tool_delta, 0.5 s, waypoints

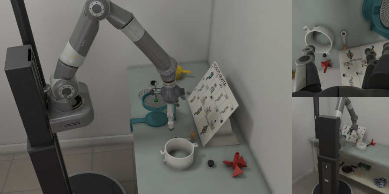R 108 1021 1225, 14 99 -4, 23 0 97, 152, tips 0 -93 176, 30 124 157, 0 91 178, -30 124 157. Base. Camera 1212, -2 60 80, 100 3 0

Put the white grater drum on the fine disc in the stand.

R464386568495516444500t500500500i500499501m500500500r500499501 B500500500
